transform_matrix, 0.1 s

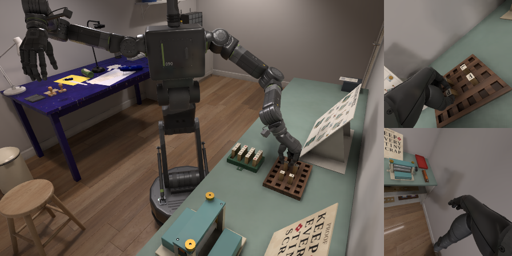R 394 -463 480, 0 0 -100, 100 0 0, 96, tips 15 -12 123, 21 106 124, 4 106 125, -13 107 122, -28 104 102. L 525 409 57, -1 0 -100, -67 -74 0, 5, tips 15 -31 124, 16 -58 126, 7 -43 73, -10 -41 65, -21 -39 59. Base. Camera 1251 -74 722, -85 10 -52, 13 99 -3
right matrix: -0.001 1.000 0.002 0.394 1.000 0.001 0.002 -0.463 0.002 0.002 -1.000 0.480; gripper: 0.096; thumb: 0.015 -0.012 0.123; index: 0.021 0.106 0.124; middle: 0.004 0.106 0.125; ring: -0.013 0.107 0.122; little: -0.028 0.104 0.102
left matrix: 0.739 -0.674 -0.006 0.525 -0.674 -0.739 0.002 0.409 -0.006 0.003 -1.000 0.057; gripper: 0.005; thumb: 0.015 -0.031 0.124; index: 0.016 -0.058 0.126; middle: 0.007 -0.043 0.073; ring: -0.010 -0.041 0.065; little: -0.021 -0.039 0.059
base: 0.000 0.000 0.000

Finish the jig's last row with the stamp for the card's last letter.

right matrix: -0.002 1.000 0.002 0.394 1.000 0.002 0.002 -0.463 0.002 0.002 -1.000 0.480
left gripper: 0.000; thumb: 0.016 -0.043 0.121; index: 0.018 -0.047 0.121; middle: 0.007 -0.043 0.070; ring: -0.010 -0.041 0.063; little: -0.020 -0.039 0.056
